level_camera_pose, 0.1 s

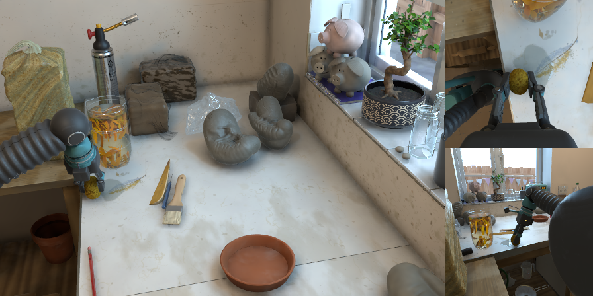R -339 671 1037, -4 90 42, 100 0 9, 31. Camera 740, -1 48 87, 100 3 0
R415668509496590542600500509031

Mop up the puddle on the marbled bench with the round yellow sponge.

R412668518496591542600500509030
